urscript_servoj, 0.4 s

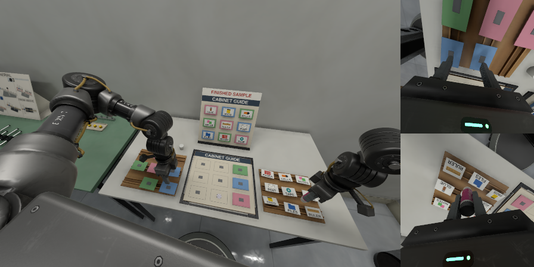R joints 104 50 -121 126 -68 -4 118, 411 -329 104, 0 0 -100, -71 70 0, 25. L joints 90 37 -115 130 -69 -12 96, 365 237 50, -6 -3 -100, 99 10 -6, 63. Torso joints 746. Base. Head 16 47. Camera 127 22 637, 66 19 -73, 28 -96 0
servoj([1.8237, 0.8655, -2.1167, 2.2037, -1.1878, -0.0673, 2.0580]) # right
rq_move(197) # right
servoj([1.5787, 0.6427, -2.0047, 2.2691, -1.1991, -0.2057, 1.6723]) # left
rq_move(108) # left
set_torso([0.746])
set_base([0.000, 0.000, 0.0000])
set_head([0.2814, 0.8189])

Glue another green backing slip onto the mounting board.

servoj([1.8223, 0.8645, -2.1174, 2.2030, -1.1873, -0.0687, 2.0583]) # right
rq_move(255) # right
servoj([1.6222, 0.9451, -2.0598, 2.2023, -1.1813, -0.1949, 1.3025]) # left
rq_move(107) # left
